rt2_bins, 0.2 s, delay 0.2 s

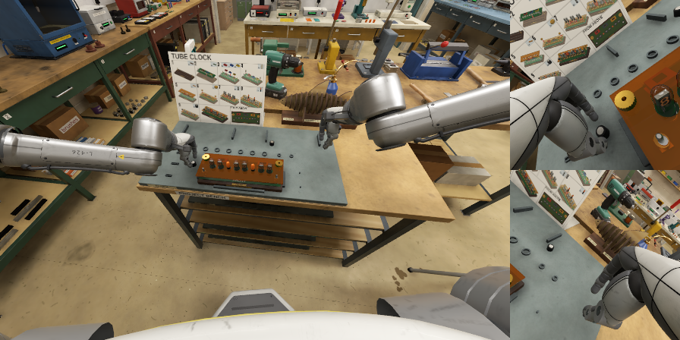R 568 -262 160, 0 0 -100, 100 -1 0, 12, tips 15 31 134, 16 70 135, 7 47 80, -11 44 72. L 621 199 48, 0 0 -100, -98 19 0, 17, tips 15 -28 134, 16 -76 136, 7 -47 80, -11 -44 71. Base. Head -4 50. Camera 133 -6 550, 64 -5 -77, -7 -100 0

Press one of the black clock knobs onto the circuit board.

0 128 128 128 128 128 128 227 128 128 128 128 128 128 128 128 128 128 128 128 128 128 127 128 128 128 212 128 128 128 128 128 128 128 128 128 128 128 128 128 128 128 128 128
